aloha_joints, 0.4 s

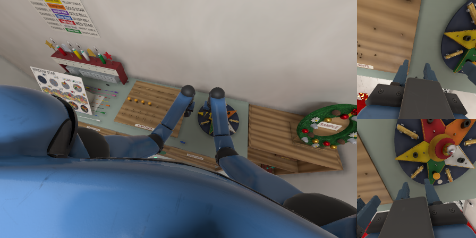R joints -18 21 83 0 -104 18, 540 -71 134, 0 1 -100, -1 -100 -1, 42. L joints -17 17 90 0 -107 18, 513 80 134, 0 1 -100, 2 -100 -1, 42. Torso joints 775. Base. Camera 91 10 881, 44 13 -89, 27 -96 0
[-0.299, 0.290, 1.570, -0.005, -1.865, 0.315, 0.45, -0.312, 0.370, 1.452, 0.000, -1.819, 0.318, 0.45, 0.775, 0.000, 0.000, 0.000]

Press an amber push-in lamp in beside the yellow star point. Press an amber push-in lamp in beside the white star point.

[-0.296, 0.289, 1.571, -0.003, -1.865, 0.313, 0.45, -0.315, 0.372, 1.450, -0.001, -1.819, 0.319, 0.45, 0.775, 0.000, 0.062, 0.001]
